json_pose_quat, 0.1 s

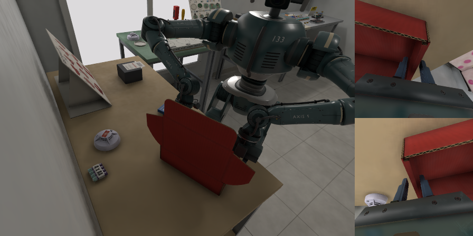R 507 -128 58, 38 0 -92, 1 100 0, 30. L 510 122 56, 38 0 -92, -1 100 0, 31. Base. Camera 964 146 620, -65 -38 -66, -55 83 8
{"right": {"position": [0.507, -0.128, 0.058], "rotation": [0.196, 0.005, 0.981, 0.000], "gripper": 0.030}, "left": {"position": [0.510, 0.122, 0.056], "rotation": [0.194, -0.003, 0.981, -0.001], "gripper": 0.031}, "base": [0.000, 0.000, 0.000]}

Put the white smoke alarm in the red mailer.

{"right": {"position": [0.502, -0.128, 0.095], "rotation": [0.155, 0.005, 0.988, 0.001]}, "left": {"position": [0.505, 0.122, 0.094], "rotation": [0.157, 0.002, 0.988, -0.003]}}
